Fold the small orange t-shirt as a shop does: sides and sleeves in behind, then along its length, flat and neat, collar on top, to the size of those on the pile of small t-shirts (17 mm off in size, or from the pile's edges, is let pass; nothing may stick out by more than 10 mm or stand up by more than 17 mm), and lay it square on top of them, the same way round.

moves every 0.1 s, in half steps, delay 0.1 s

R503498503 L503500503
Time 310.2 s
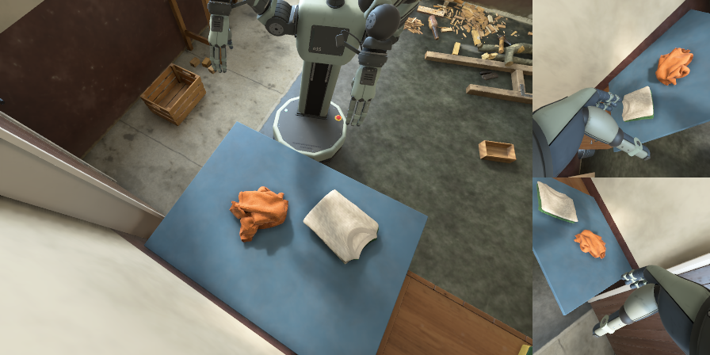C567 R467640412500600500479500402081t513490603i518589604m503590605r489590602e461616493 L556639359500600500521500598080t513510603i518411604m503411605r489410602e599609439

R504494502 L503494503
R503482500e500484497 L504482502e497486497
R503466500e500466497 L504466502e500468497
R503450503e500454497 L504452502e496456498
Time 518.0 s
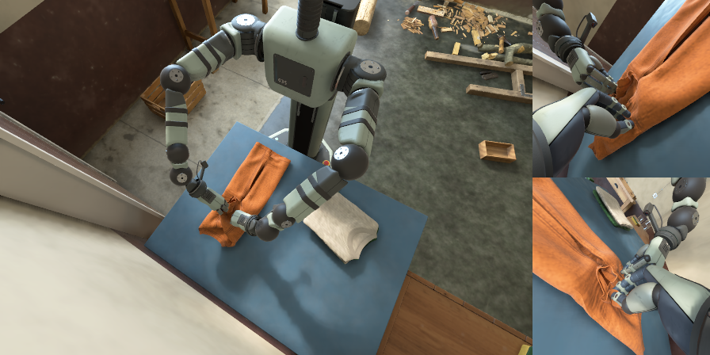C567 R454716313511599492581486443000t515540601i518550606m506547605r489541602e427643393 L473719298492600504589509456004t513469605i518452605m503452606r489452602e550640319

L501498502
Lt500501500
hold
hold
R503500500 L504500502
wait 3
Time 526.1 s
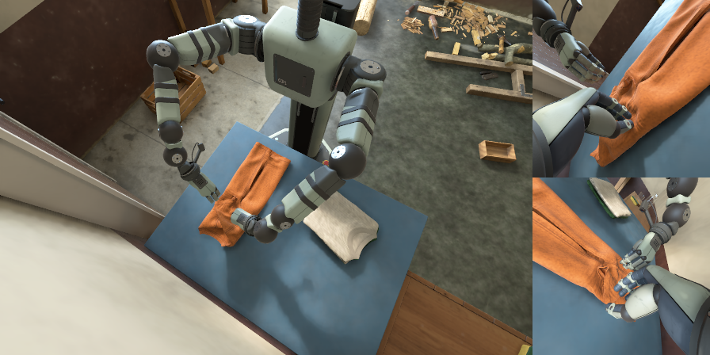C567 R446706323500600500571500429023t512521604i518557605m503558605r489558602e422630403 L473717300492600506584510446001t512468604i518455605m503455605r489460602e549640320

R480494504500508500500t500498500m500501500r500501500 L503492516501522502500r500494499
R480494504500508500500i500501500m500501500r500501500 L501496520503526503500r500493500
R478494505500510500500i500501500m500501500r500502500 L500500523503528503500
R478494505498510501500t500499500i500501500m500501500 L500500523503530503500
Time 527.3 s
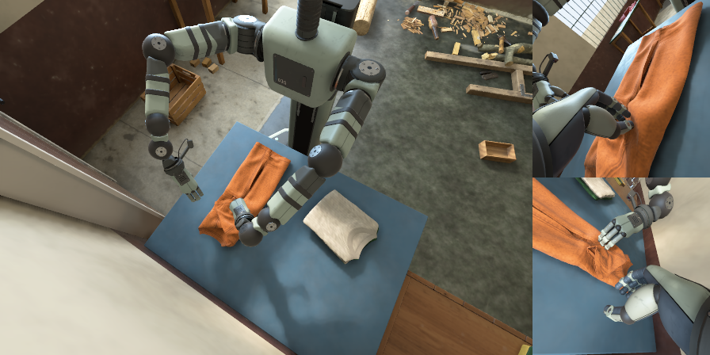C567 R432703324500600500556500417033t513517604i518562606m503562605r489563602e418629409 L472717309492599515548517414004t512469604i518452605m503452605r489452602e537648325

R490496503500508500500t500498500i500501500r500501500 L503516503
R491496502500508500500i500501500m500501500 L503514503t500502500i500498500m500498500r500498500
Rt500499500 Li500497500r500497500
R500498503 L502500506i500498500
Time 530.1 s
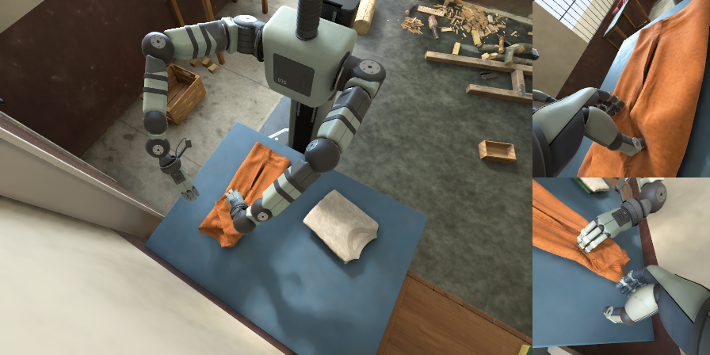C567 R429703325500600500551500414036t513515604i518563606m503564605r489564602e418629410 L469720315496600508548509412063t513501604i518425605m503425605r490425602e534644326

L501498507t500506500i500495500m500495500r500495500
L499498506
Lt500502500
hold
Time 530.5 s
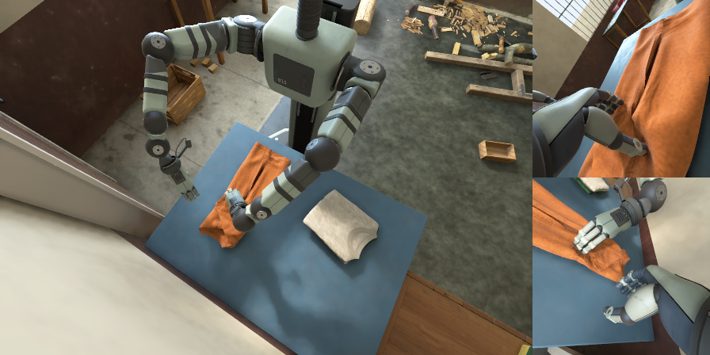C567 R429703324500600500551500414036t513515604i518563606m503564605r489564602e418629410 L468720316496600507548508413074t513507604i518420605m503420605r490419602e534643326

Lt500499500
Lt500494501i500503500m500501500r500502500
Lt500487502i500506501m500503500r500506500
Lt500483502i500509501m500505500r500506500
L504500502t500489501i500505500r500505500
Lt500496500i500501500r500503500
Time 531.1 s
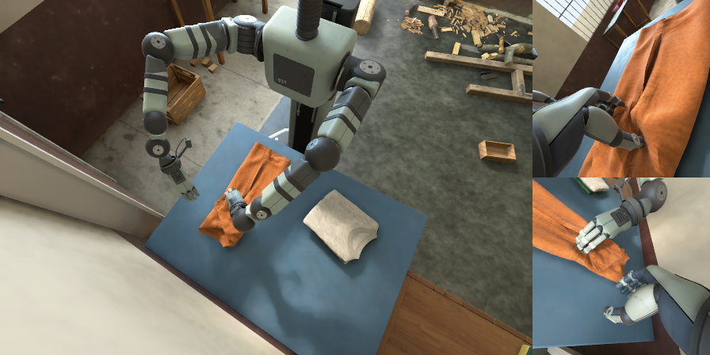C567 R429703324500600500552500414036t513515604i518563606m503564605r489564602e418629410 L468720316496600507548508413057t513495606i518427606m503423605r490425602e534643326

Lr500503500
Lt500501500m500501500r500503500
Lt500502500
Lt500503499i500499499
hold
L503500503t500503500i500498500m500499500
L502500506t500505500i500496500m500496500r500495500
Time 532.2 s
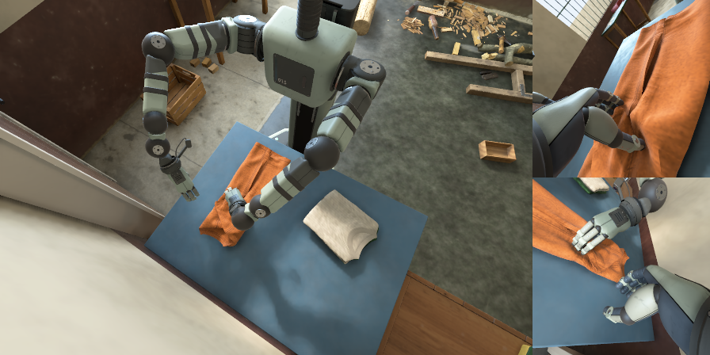C567 R429703325500600500551500414036t513515604i518563606m503564605r489564602e418629410 L468720317497600507548507413069t512501605i518419606m503420605r490420603e534642326

Lt501508499
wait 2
Lt499500500
Lt500489503i500506501m500504500r500504500
L503494500t500481504i499510502m500506500r500506500
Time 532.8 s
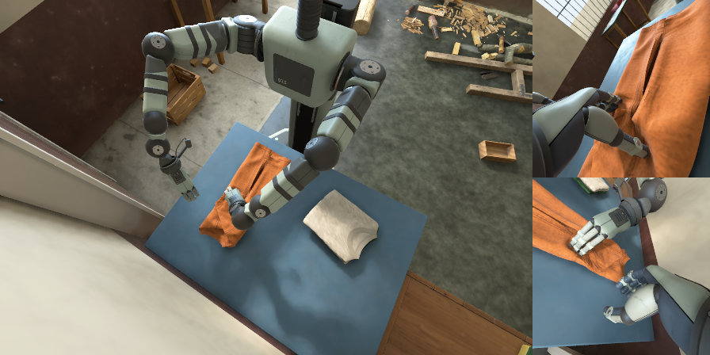C567 R429703324500600500552500414036t513515604i518563606m503564605r489564602e418629410 L468720317497600507548507413080t513509604i518415605m503416605r490415603e534642326

L503486500
L503478500498498501500t500490501i500504500r500504500
L503472500498496501500t500512497i500493498m500495500r500495500
L504468499500496500500t500513497m500495500r500495500
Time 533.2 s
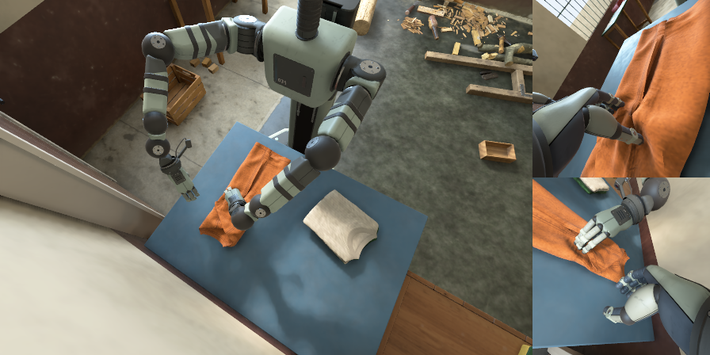C567 R429703324500600500552500414036t513515604i518563606m503564605r489564602e418629410 L468718317497600506549507413056t513492607i517424607m503421605r490421603e534640326

L505468496
L505468493500492500500t500502500i500499500m501500500r500501499
L504468489499484498500t500494501i500504501m500503500
L506468485497476497500t500499500i500501500m500501500r500500499
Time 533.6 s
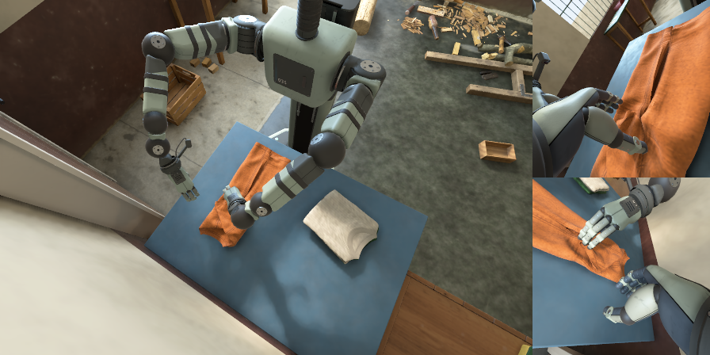C567 R429703324500600500551500414036t513515604i518563606m503564605r489564602e418629410 L468712316497600506552507415075t513504605i517417605m503417605r490417602e537636326

L506468479497474497500t500498500i500503500m500503500r500502500
L507468474496476498500t500493501i500504501m500503500r500504500
L506468469496476498500t500501500i500499500m500501500r500503500
L506470469496474498500t500500499i500502499m500503500r500504500
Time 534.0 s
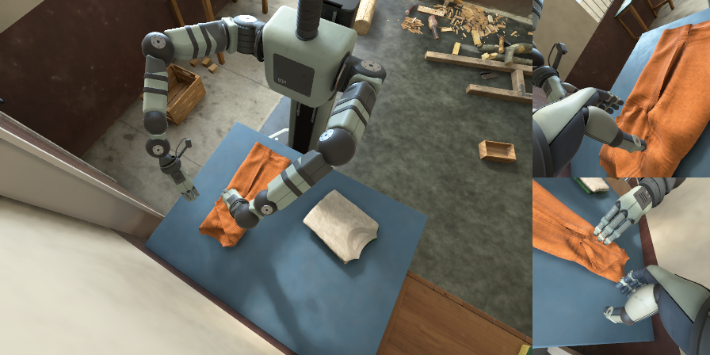C567 R429703324500600500551500414036t513515604i518563606m503564605r489564602e418629410 L469705311498600504566504425067t513500605i517421606m503420605r490420602e541630325

L506472469497474497500i500501499m500504500r500503500
L507474474497476497500t500499499i500502499m500505500r500505500
L505478478497476497500t500497500i500504500m500504500
L504486486497480500500t500496500i500505500m500503500
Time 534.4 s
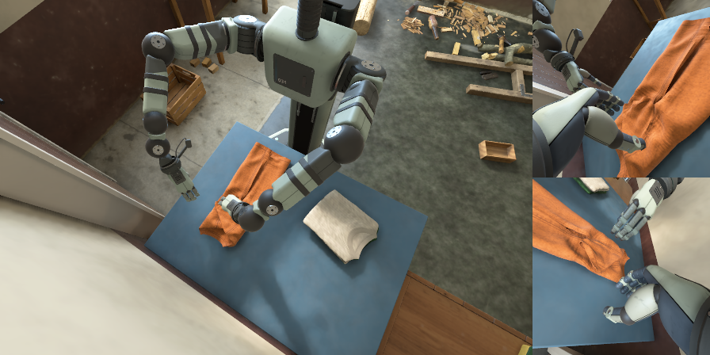C567 R429703324500600500551500414036t513515604i518563606m503564605r489564602e418629410 L470700304500600501578501438064t513500605i517422605m503424605r490424602e544626324

Li500502500m500501500
L503498500t500484499i500509500m500505499
L501498502500500500500t500499500i500501500m500501500
Lt500502500
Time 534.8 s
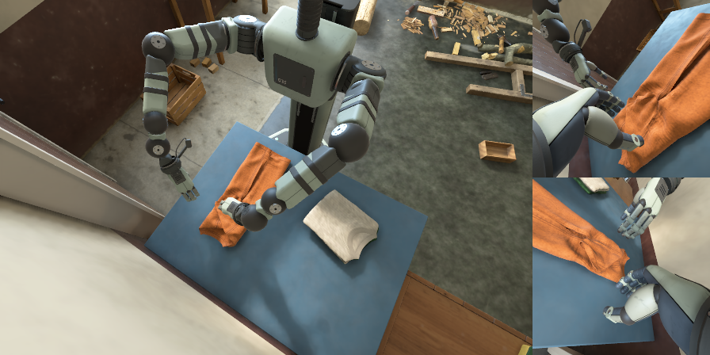C567 R429703324500600500552500414036t513515604i518563606m503564605r489564602e418629410 L470698302500600500584500445053t513493605i517428605m503427605r490426602e546624324

R503498497500504500500i500501500r500501500 L501500502500494500500t500505500
R507500492500512500500 L501502494500482500500e508510494
R509502485500516500500t500499500m500501500r500501500 L500502487500470500500r500501500
R509502480501518502500 L501504482499466498500
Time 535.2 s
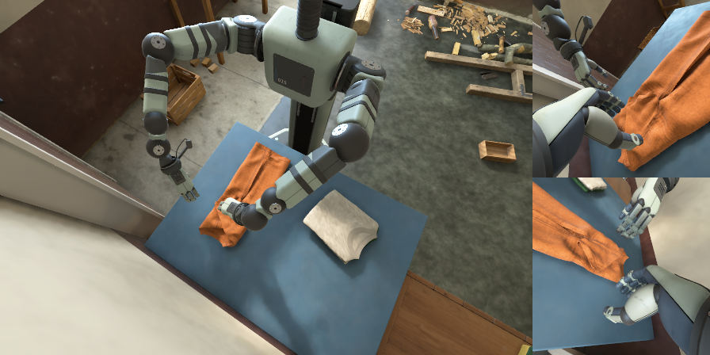C567 R430703324500600500548500412036t513515604i518564606m503564605r489564602e418629410 L470698302500600500587500450053t513494605i517428605m503428605r490426602e547624324

R508502475500518503500i500501500m500501500r500501500 L498504478499468498500t500499500i500501500m500501500
R510502471498518501500t500499500 L496504475500468500500
R510502471500516500500t500499500i500501500m500501500r500501500 L496506475500468500500t500498500r500501500
R510502468500516500500t500499500 L494508474500468500500t500492500i500504500m500502500
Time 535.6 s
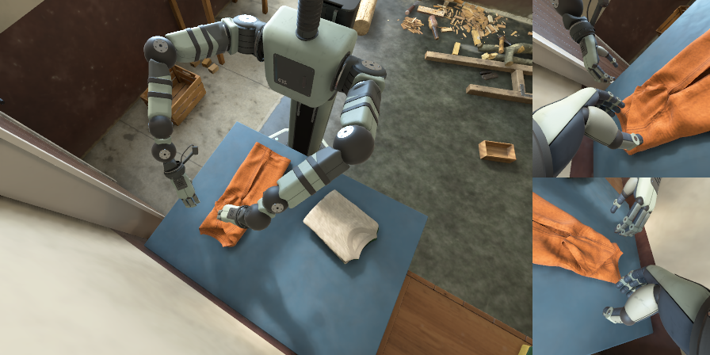C567 R431704318500600500537500407038t512514604i518565606m503565605r489565602e420630406 L469699297501600500596500472052t513493605i517428605m503428605r490427602e549625323

R512504467501518502500t500499500i500501500m500501500r500501500e521516465 L496508473500468500500t500499500i500501500m500501500r500502500
R512504467500518500500t500499500 L496508473500468500500
R512504467500516500500t500498500i500501500m500501500r500501500 L494508474499468498500
R510504468500516500500t500499500 L491510476499468498500t500501500
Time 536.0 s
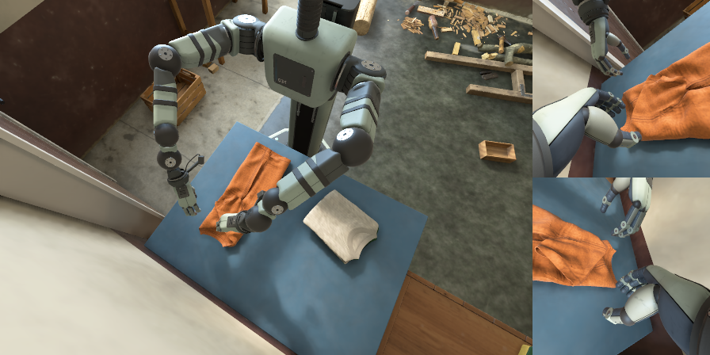C567 R433705311500600501525501403040t512513604i518566606m503566605r489566602e423632400 L468701291501600501600499495048t513490605i517430605m503429605r490429602e549627323

R512504470501518502500t500499500i500501500m500501500r500502500 L492510478499468498500i500501500m500501500r500501500
R511506473501518502500 L492510481500468500500
R510506474498516501500t500499500i500501500m500501500 L492510483500470500500
R508508475500516500500 L490514485500472500500
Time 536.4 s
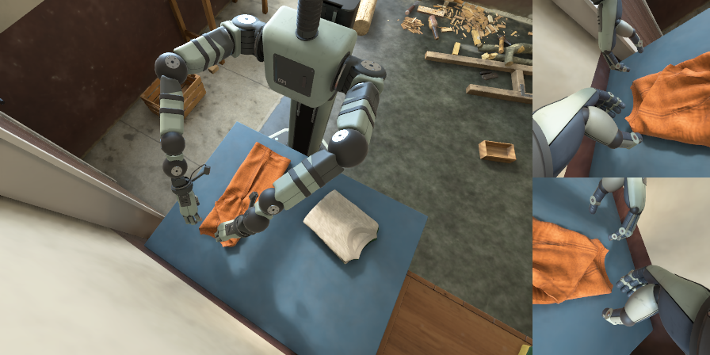C567 R435706305500600502513502401042t512512604i518566606m503567605r489567602e429633394 L466704286502600501598498518049t513491605i517430605m503430605r490430602e546628323

R508510475500514500500i500501500 L490516488499476498500
R508514475501514502500 L490520488499478498500
R508516475501514502500t500499500i500501500m500501500 L490522488500478497500
R508518475503514500500 L490524490502478499500
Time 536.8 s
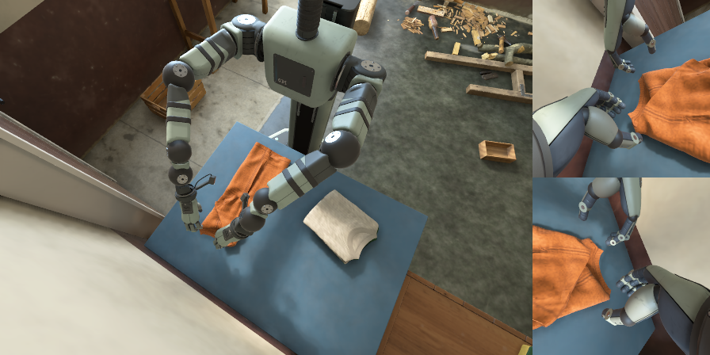C567 R437709299500600503502503400043t512512604i518567606m503567605r489568602e434636388 L464707282502600501593497535048t513491605i517430605m503430605r490430602e542631324

R508518478502514499500r500501500 L490522490502478499500
R506516479500514500500 L491522492499478498500
R505514483501514502500t500499500i500501500 L492518493499478498500
R506510488501514502500 L493516495500478497500
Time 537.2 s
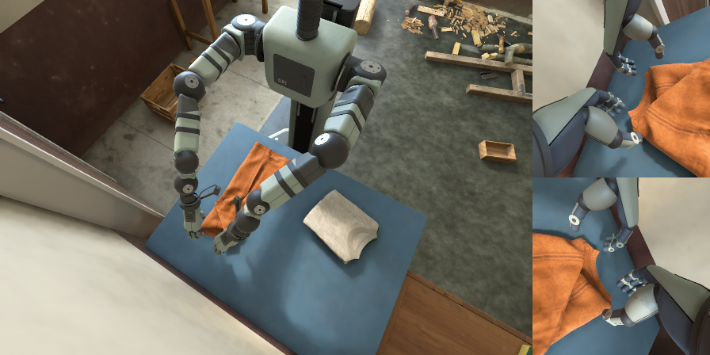C567 R438713293501600504492504400045t512511604i518568606m503568605r489568602e441641383 L461712279503600503586496550048t513491605i517430605m503430605r490430602e537636325

R505506493500512500500 L496510495502482499500
hold
hold
R503498503
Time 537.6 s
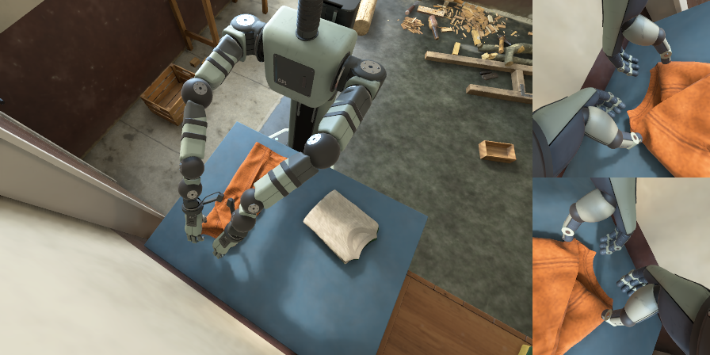C567 R438715291501600505484505401046t512510604i518569606m503568605r489569602e446643380 L460715278504600504580495560048t513491605i517430605m503430605r490430602e533639327

hold
hold
R501504504 L503504503
R501510504 L503510503
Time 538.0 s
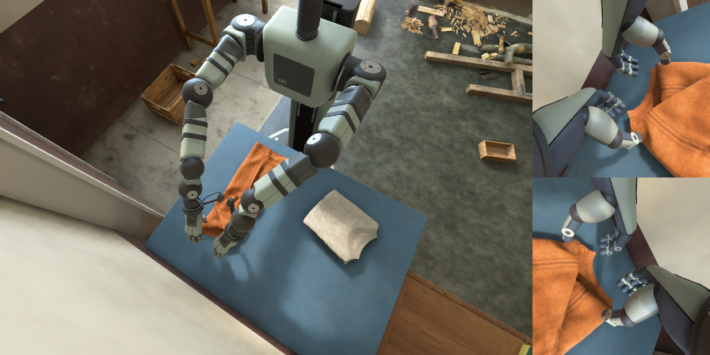C567 R439715291501600505484505401046t512510604i518569606m503568605r489569602e446643380 L460715278504600504580495560048t513491605i517430605m503430605r490430602e533639327

R501514504 L503516503
R501518504 L503518503
R501518504 L503520503
R501518504 L501518504
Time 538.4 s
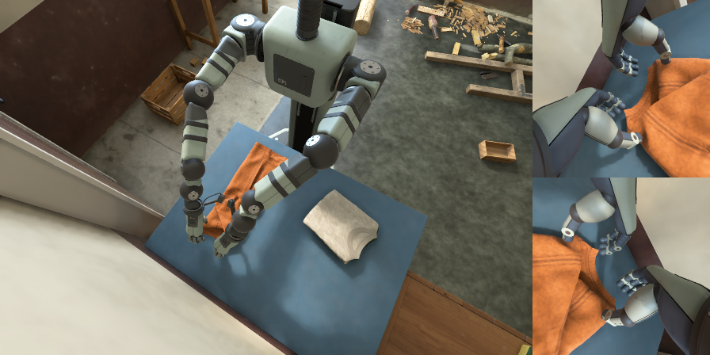C567 R438718291501600505484505401046t512510604i518569606m503568605r489569602e446645379 L460718278504600504580495560048t513491605i517430605m503430605r490430602e533641327

R502514506 L501514504
R502510506 L503510503
R501504504
R503502503 L503502503t500499500
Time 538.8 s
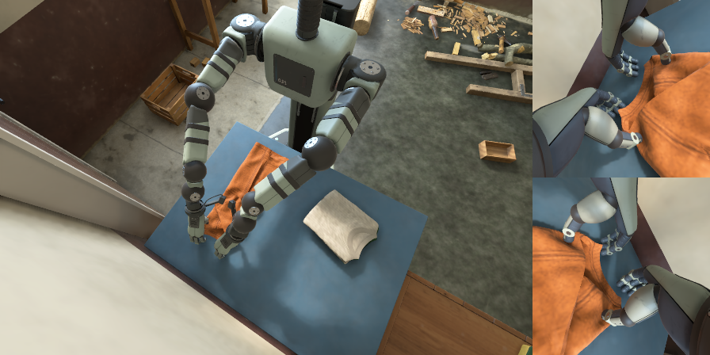C567 R439721291501600505484505401046t512510604i518569606m503568605r489569602e447647379 L460722278504600504580495560048t513492605i517430605m503430605r490430602e532643327

hold
Rt501500500
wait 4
R501500504t501499501
Lt500498500
hold
hold
hold
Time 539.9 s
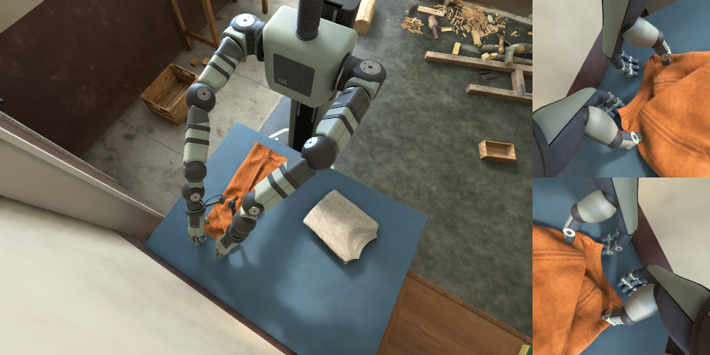C567 R439721291501600505484505401046t513510605i518569606m503568605r489569602e447648379 L460722278504600504580495560048t513491605i517430605m503430605r490430602e532643327

Rt501499500
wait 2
Rt500499499
hold
R501502504 L503502503
R501504504t500501500i500499500m500498500r500499500 Lt500498500i500501500m500502500r500502500
Rt500504500i500498500m500499500r500496500 Lt500496500i500502500m500501500r500505500
R502504506t501511499i500494499m500497499r500494500 L505504503t501488499i500507500m500504500r500506500
R502504509t502523496i499487498m500493498 L507504505t502476495i500513498m500507498
Rt503529493i499484497m500491498r500496500 L507502505500500500500t502470492i500517497m500511498r500504500
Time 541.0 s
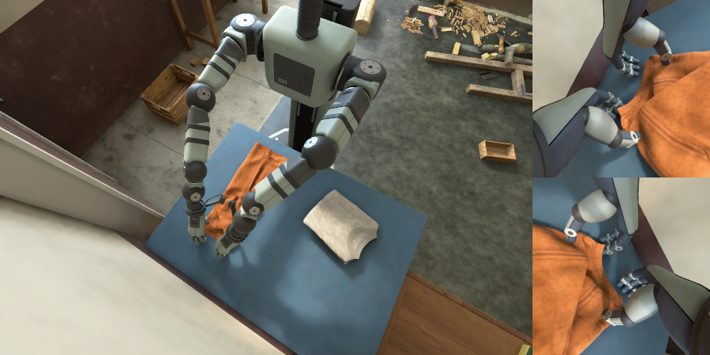C567 R439722291501600505484505401042t512513604i518567605m503567605r489565602e447648379 L460722278504600503580495560042t513487605i517433605m503431605r490434602e532643327

R499504506t503530490i499483496m500489498r500495500 L504502505t503467486i500520494m500513497r500506500
R501502504t502517494m500491499r500493500 L503500503498500501500t502482493i500513497m500510499r500508500
R501500507t500504499i500494499r500492500 L504498505t500497500i500506499r500508500
R502500509t499500501i500496500m500497500 L505498506t500502502i500505500m500502501r500506500
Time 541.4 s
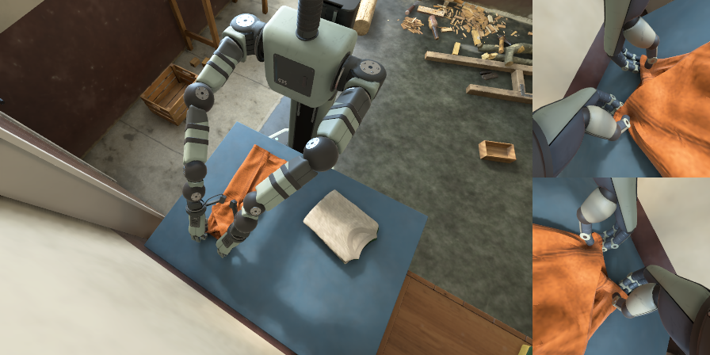C567 R439722292501600505484505401003t515539599i517552603m503556603r489559602e446647380 L461722279504600503580495560002t515461598i517447603m503445603r490441602e533643327

R502500509t499496502i501498500m500499500r500498500 L505500506t499505503i500502500m500500501r500502500
Rt499490504i501501501m500501501r500501500 L507500505t499510504i500499501m500499501r500499500
R501502507t498486505i501503502m500502502r500503500 Lt498514504i500496501m500498501r500497500
R502502509t498489504i500504502r501500500 L505500503t499510504i500498501m500500501r500499500
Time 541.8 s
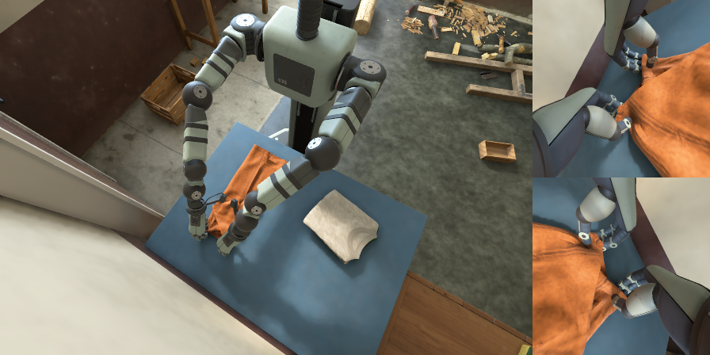C567 R439722293501600505484505401005t514536600i517552604m503554604r489554602e444647380 L461722280503600503580496560006t514465601i518447604m503445604r490446602e534642326

R502504509498500501500t499495502i500502500r501498500 L505502506t499507503r500501500
R500506510t500506499i500495499m500497499r500494500 Lt500499500i500502500m500501500r500502500e505510496
Rt502516494i500489496m501494498 L507504505500500500500t502485495i500510497m500505498r500505500
R501506507t503526487i499483494m501491496r500497500 Lt503474488i499517494m500509497r500506500
